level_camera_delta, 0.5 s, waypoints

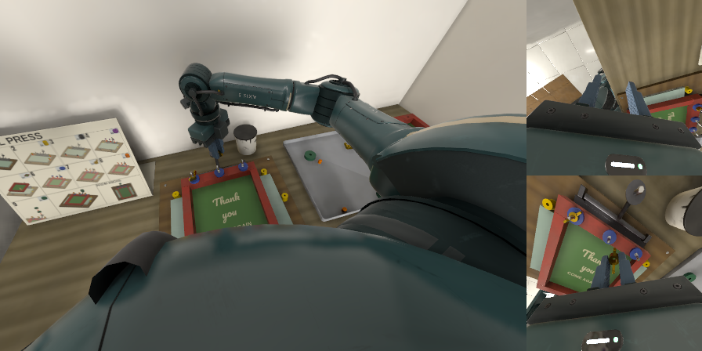R -140 390 386, 1 100 0, 44 -1 90, 17. L -449 328 -7, 0 100 -1, 24 1 97, 45. Base. Head -31 53. Camera 1364, 0 80 60, 100 0 0

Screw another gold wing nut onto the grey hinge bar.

R479511499500495501483 L500500500 B500500500
